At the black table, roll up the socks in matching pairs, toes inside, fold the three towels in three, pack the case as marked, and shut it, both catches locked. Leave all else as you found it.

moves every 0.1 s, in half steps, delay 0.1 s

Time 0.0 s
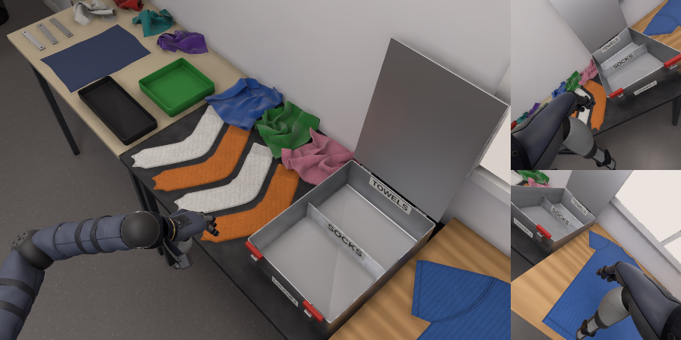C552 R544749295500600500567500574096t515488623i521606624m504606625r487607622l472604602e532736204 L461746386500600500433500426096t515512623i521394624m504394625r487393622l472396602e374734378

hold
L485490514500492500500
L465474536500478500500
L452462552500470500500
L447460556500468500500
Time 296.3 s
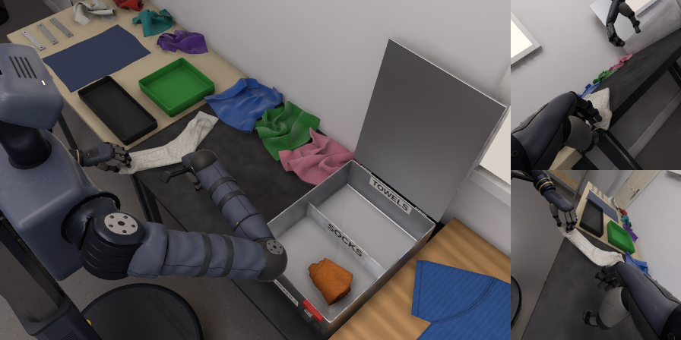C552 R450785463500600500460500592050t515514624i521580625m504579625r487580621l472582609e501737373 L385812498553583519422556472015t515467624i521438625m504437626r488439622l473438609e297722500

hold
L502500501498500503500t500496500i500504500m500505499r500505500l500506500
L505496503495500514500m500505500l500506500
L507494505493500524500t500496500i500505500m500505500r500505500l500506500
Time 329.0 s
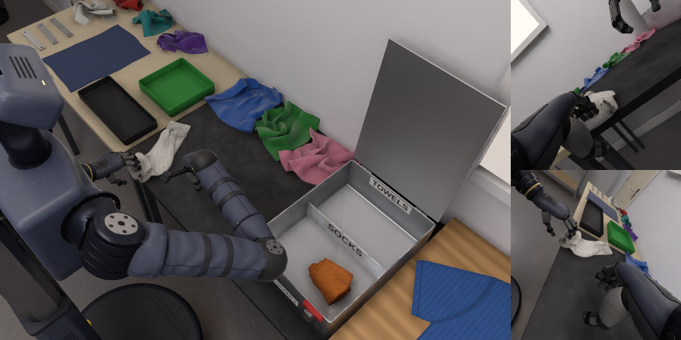C552 R450785463500600500460500592050t515514624i521580625m504579625r487580621l472582609e501737373 L392812489539586533433551446053t515487624i521419625m504419625r488419622l473418609e294739486

L491514489519496477500
L498514496519496477500i499502500
L504514501520496475500
L504514501519496477500m500503500
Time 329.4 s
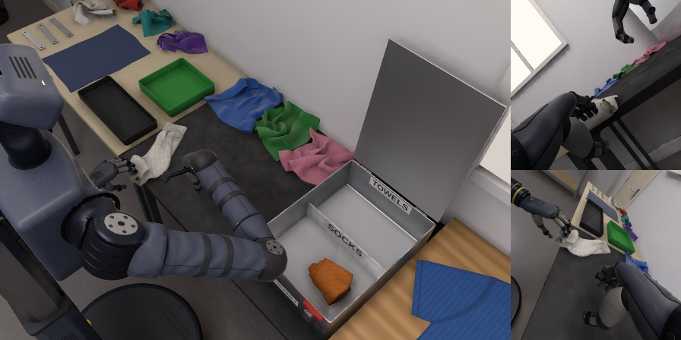C552 R450785463500600500460500592050t515514624i521580625m504579625r487580621l472582609e501737373 L391814487552572545445569453053t515487624i521419625m504419625r488419622l473418609e294746478

L502510501512498486500i500503501
hold
hold
hold
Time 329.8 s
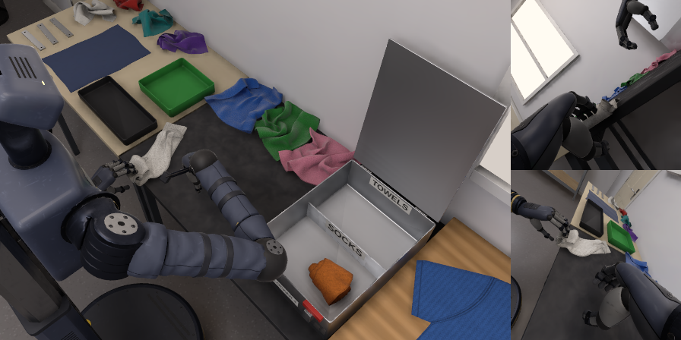C552 R450785463500600500460500592050t515514624i521580625m504579625r487580621l472582609e501737373 L391815487559561553454579460052t515487624i520419626m504420625r488419622l473418609e297751474

L502500501500500500500t500496500i501505500m500506500r500504500l500504500
L502498504501500498500t500488500i501512499m500513500r500512500l500512500
L504498505502498497500t500488500i500513499r500512500
L504498505t500497500i500502499m500501499r500506500l500505500
L502500504501500498500t501494499i500506499m500504499r500505500l500504500
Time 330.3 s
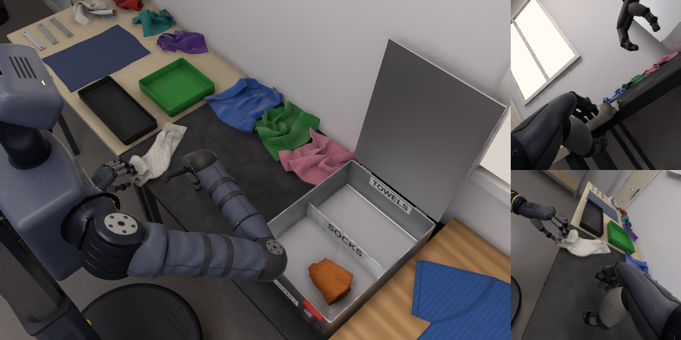C552 R450785463500600500460500592050t515514624i521580625m504579625r487580621l472582609e501737373 L392814488560559554456581461036t515477624i521426626m504427626r487429622l473428609e297751474

L502500504501500498500t500499500i500505500m500506499r500503500
L504498505501500498500t500497500i500504500m500505500l500502500
L505498503501500498500i500505500m500505500
L504498505504500498500t500493499i500505499m500503499r500503499l500502500
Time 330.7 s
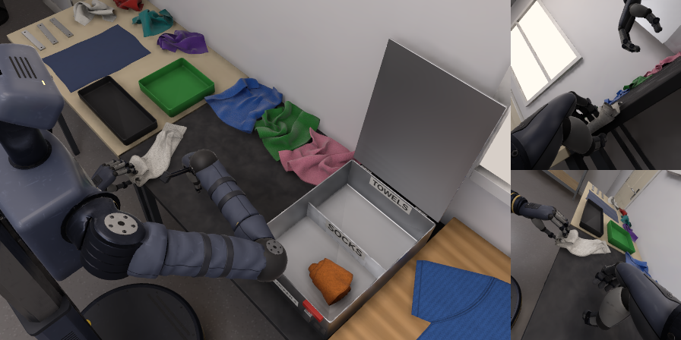C552 R450785463500600500460500592050t515514624i521580625m504579625r487580621l472582609e501737373 L392813488561558554457582462030t515474624i521429626m504430626r487433622l473431609e297752474

L502498504t501482495i499510498m501506498l500503500
Lt500499500i500502500m500502500r500503500
Lt500497500i500504500m500503500r500503500l500503500
Lt500501501r500503500l500503500
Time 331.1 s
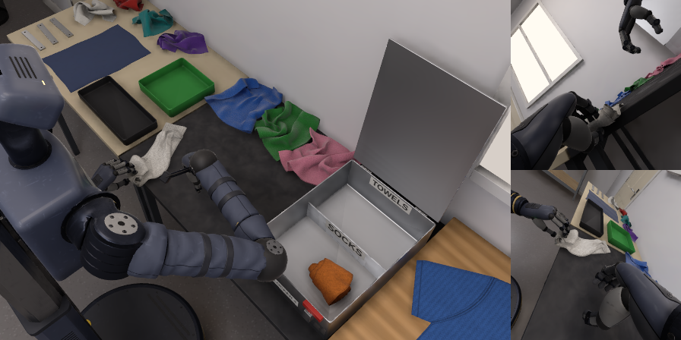C552 R450785463500600500460500592050t515514624i521580625m504579625r487580621l472582609e501737373 L393812488562556555458583463015t515464622i521434625m504433625r487435621l472434609e298752474

Lt500499500r500503500l500503500
Lt500501500m500503499r500503500l500503500
Lt500502501i500502500m500502500
L500498503490498510500t500503501
L502494504481498521500i500501500r500502500
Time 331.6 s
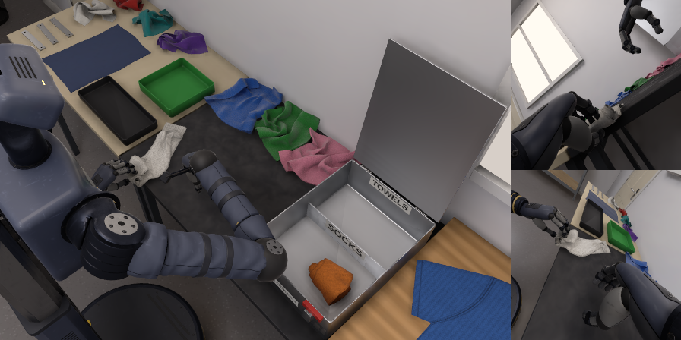C552 R450785463500600500460500592050t515514624i521580625m504579625r487580621l472582609e501737373 L393812488562556555458583463017t515467623i521435625m504435625r487439622l472438609e297752474

L500494503477500526500i500502500m500502500l500501500
L500494503476500527500r500502500
L500494503476500527500
L502494501477500526500
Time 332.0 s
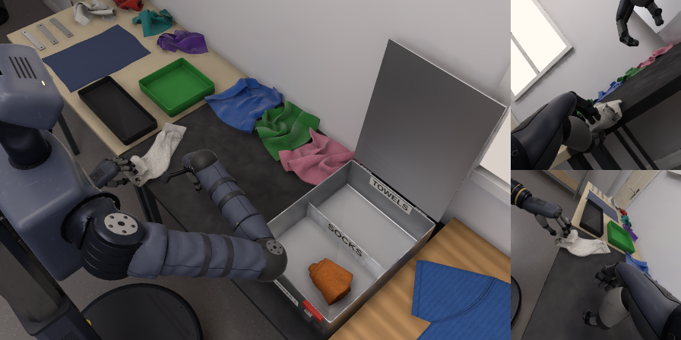C552 R450785463500600500460500592050t515514624i521580625m504579625r487580621l472582609e501737373 L393811488551573546446569452019t515469624i521435626m504435626r487440622l472439609e294745478

L500498500486500517500m500502499
hold
hold
hold
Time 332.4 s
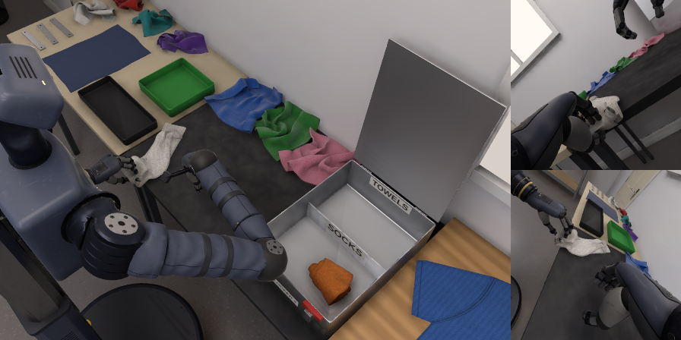C552 R450785463500600500460500592050t515514624i521580625m504579625r487580621l472582609e501737373 L392810488542582538438557445019t515469624i521435626m504435625r487441622l472440609e293742481

hold
L502500504493500507500t500493499i500504499m500504500
L504496505489500512500t501483495i499510497m500506499
L505496506487500515500t503474490i499515495m501509497r500501500l500501500
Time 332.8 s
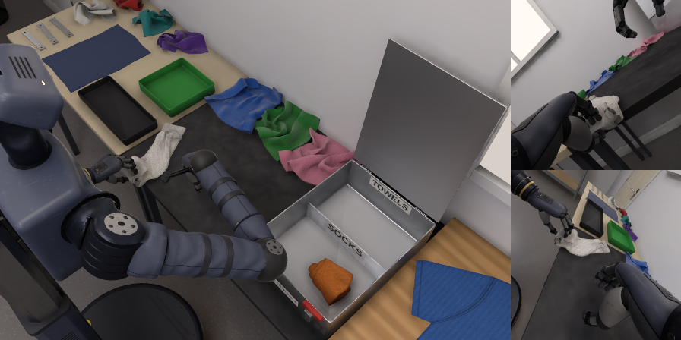C552 R450785463500600500460500592050t515514624i521580625m504579625r487580621l472582609e501737373 L393810488540585535437553444014t515466624i521437625m504437625r487441622l472440609e293741482

L505496506487500515500t503474488i499516494m501510496r500502500l500502500
L505496506487500515500t503478490
L505496506487500515500r500502500
L504498505487500515500l500501500
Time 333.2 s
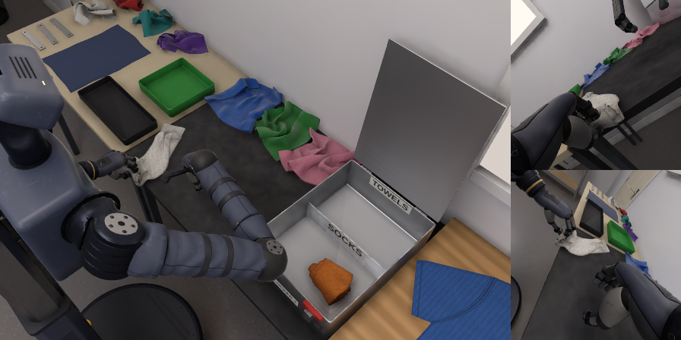C552 R450785463500600500460500592050t515514624i521580625m504579625r487580621l472582609e501737373 L393809489531591527432541440004t516459622i521439625m504440624r487443622l472441609e294738485

L502498504487500515500t503478489i500516494m500509497r500502500l500501500
L502498504487498515500l500501500
L502498501488500514500l500501500
L502500501492500509500r500501499
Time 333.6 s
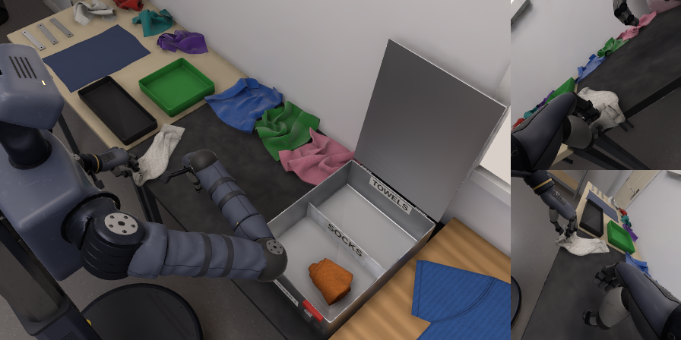C552 R450785463500600500460500592050t515514624i521580625m504579625r487580621l472582609e501737373 L394809489521596519428528436003t516459622i522440625m504441625r487444622l472443609e296737489

Ll500501500
Lr500501500
Lt502477489i498516494
hold
Lm501509497
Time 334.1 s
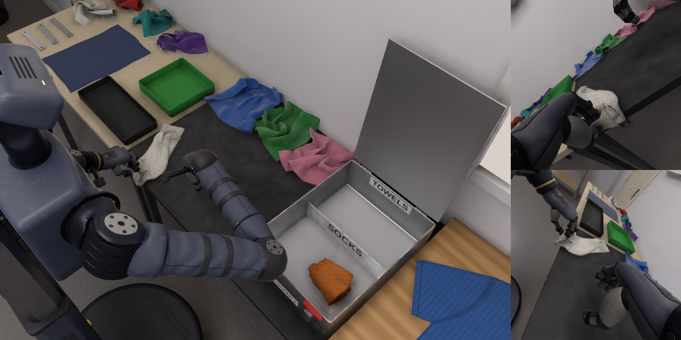C552 R450785463500600500460500592050t515514624i521580625m504579625r487580621l472582609e501737373 L394808489518597516428524435003t516459622i521440625m504441625r487445622l472444609e296736491

L500498500499500502500
L505486506493496510500l500501500
L511472512486492517500r500501500
L515468517481490521500i499516494
L515472517477490523500
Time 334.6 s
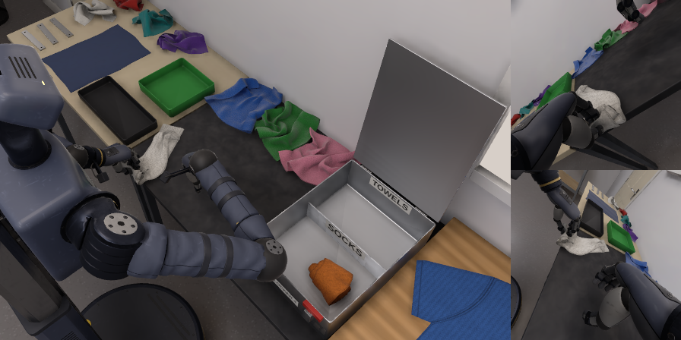C552 R449785463500600500460500592050t515514624i521580625m504579625r487580621l472582609e501737373 L394806490512599511428516432003t516459622i521441625m504441625r487445622l472444609e298736493

L518476520477492523500
L521478522478492521500t503476488i499516494r500501499
L522482525478490521500m500509496
L524486529476490520500
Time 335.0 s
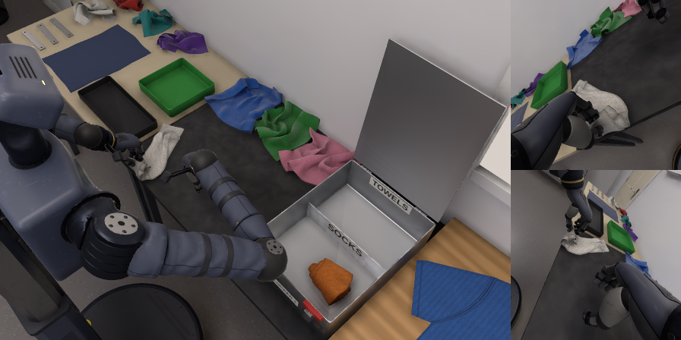C552 R450785463500600500460500592050t515514624i521580625m504579625r487580621l472582609e501737373 L397800494496600495432493427003t516459622i520441625m504442625r487446622l472445609e305737499

L527492531476490520500i500517494
L527496531476490520500l501501500e554520520
L526500533476492520500r500501500
L526504533477492518500t503475488
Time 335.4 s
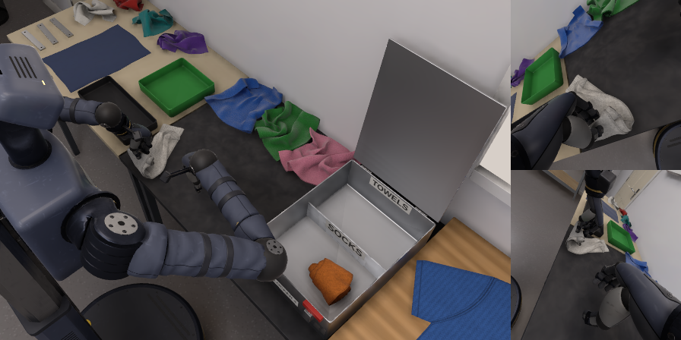C552 R450785463500600500460500592050t515514624i521580625m504579625r487580621l472582609e501737373 L402798500482596477440471425002t516459622i521441625m504442625r487447621l472445609e315741504

L525508530482490512500
L522512528490490508500
L519516525499490502500t503474488
L517518521508490496500m500509497
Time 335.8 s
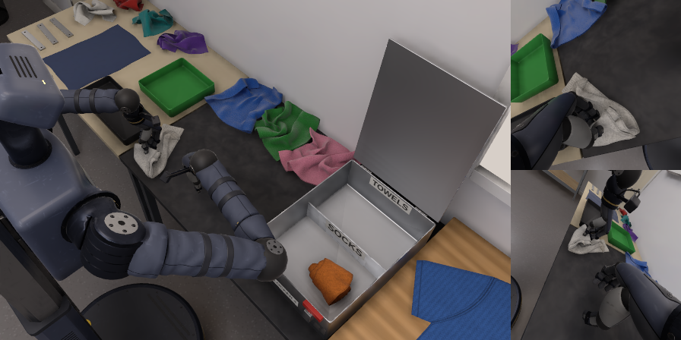C552 R450785463500600500460500592050t515514624i521580625m504579625r487580621l472582609e501737373 L407800506475590463449456426002t516460623i521442625m504443625r487447621l473446609e325745506

L513520516510490492500l500501500
L509524511509492494500i499517493r500501500
L504526508511492495500t503474487i499518493m501510496
L504526505511492495500
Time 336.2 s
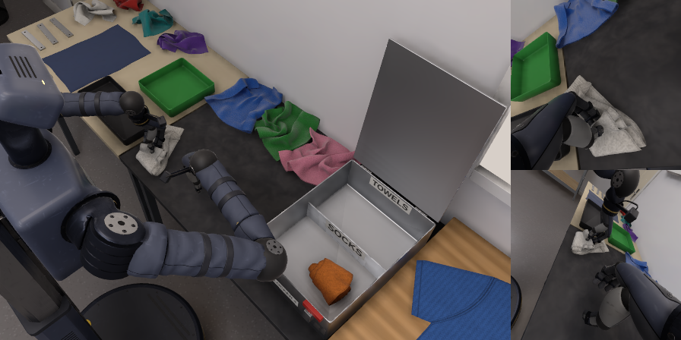C552 R450785463500600500460500592050t515514624i521580625m504579625r487580621l472582609e501737373 L410804510480592466453461421002t516459623i521441625m503443626r487448621l473446609e327748505

L502518501505494496500t503473487
Lr500501500l500501500
hold
hold
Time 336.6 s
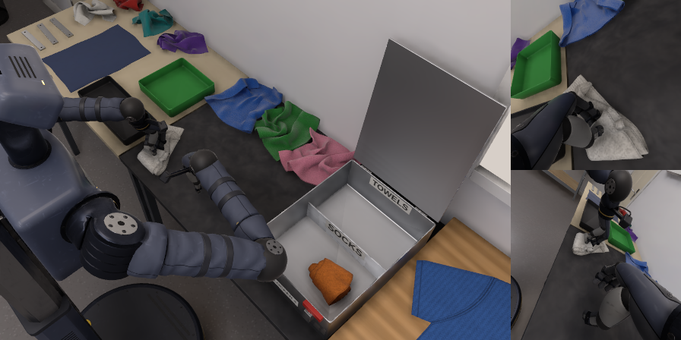C552 R449785463500600500460500592050t515514624i521580625m504579625r487580621l472582609e501737373 L411807511484594470455466417002t516459623i523442626m503443626r487448621l473447609e326749503

hold
Li497519493
hold
Lm501511495r501501500
Lt503473487i498519492l500501500
hold
Lr500501500
Li500520492
Li501520492
Lt504472487
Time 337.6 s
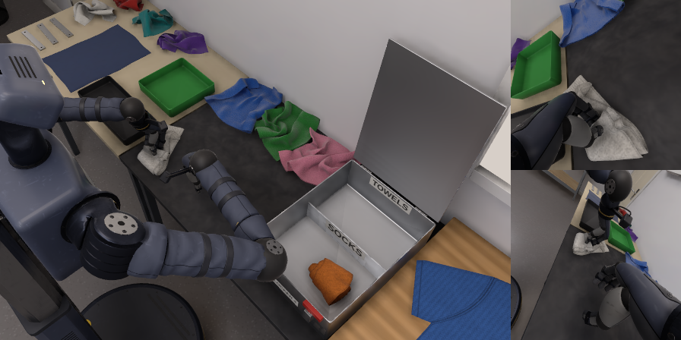C552 R450785463500600500460500592050t515514624i521580625m504579625r487580621l472582609e501737373 L411807511484594470455466417001t515459623i518441626m503444626r488450622l473448609e326749503

hold
Lm502511495r500501500
Lt502472486l500501500
hold
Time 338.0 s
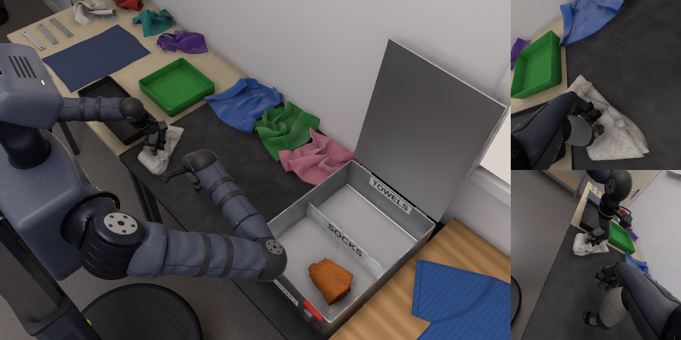C552 R449785463500600500460500592050t515514624i521580625m504579625r487580621l472582609e501737373 L411807511484594470455466417000t518458624i523441627m504444626r488451622l473448609e326749503

hold
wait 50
L500502500508500496500t501474487i496519492m500509495r500499500l500499500
L500502503518500491500t499489494i497508496m500501497r499492501l498492501
L499502502524500487500t498510500i498493499m500489499r500484501l498482501
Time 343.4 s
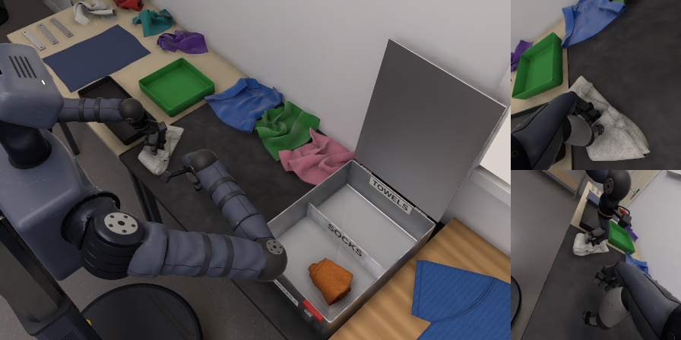C552 R450785463500600500460500592050t515514624i521580625m504579625r487580621l472582609e501737373 L411807511486595474455470416000t517458623i522441627m503444626r488450622l472449609e326749503

L499502502524500487500t498521501i500486499m501486499r500480501l500479500
L499500502524500487500t499522502i500487499m501486500r501488499
L502500501522500489500t499519501i500492500m500492500r500492499l501493499
L502498501520500489500t500512500i500498500m500497500r500496499l501497499
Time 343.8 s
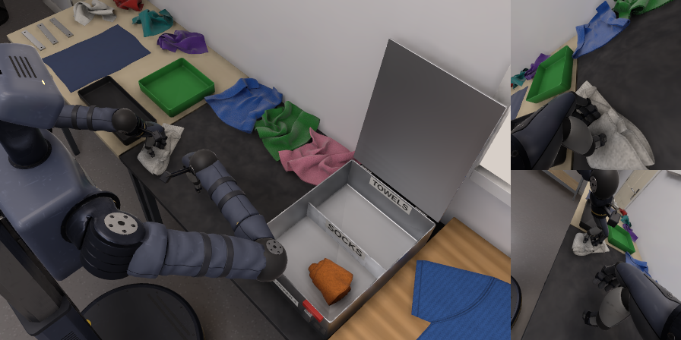C552 R450785463500600500460500592050t515514624i521580625m504579625r487580621l472582609e501737373 L411807512495599490453489413034t515477624i521428625m504429625r488431622l472427610e321750500

L500498500517500490500
L500498503516500491500i500501500
L500500503515500493500t500501500
L502498504512500494500t500499500
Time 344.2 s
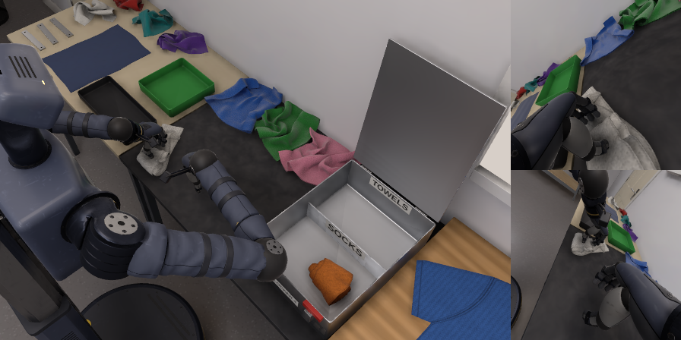C552 R450785463500600500460500592050t515514624i521580625m504579625r487580621l472582609e501737373 L412807513502600503453503412043t515486624i521428625m504427625r488427622l472425609e319751498

L502496504512500494500t500497500
L500492503t500495500
L500486500t500495500
L500476500497504500500t500495500
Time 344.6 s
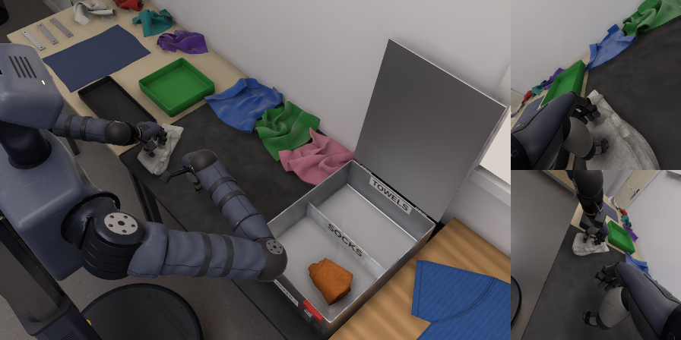C552 R450785463500600500460500592050t515514624i521580625m504579625r487580621l472582609e501737373 L412805514505599509453510412040t515483624i521428625m504427625r488427622l472425609e318751497

L501470498493508503500t500496500e500476522
L501466496492512504500
L499468492494512505500t500499500
L499480494495508504500
